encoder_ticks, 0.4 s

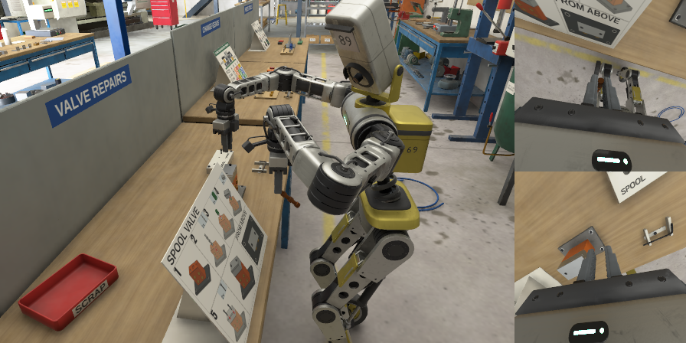R joints 98 28 -96 79 -83 89 -108, 520 -137 167, 0 0 -100, -36 -93 0, 18. L joints 105 63 -87 132 106 -98 70, 313 217 216, 0 0 -100, 0 -100 0, 11. Torso joints 406. Base. Camera 287 1079 742, 9 -87 -48, -100 -9 -1
3167,2369,955,2945,1107,3064,814,18,3246,2764,1059,3548,3257,936,2845,11,406,0,0,2048

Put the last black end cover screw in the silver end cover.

3167,2460,960,2826,1095,3091,606,18,3247,2764,1059,3547,3258,935,2845,0,406,0,0,2048
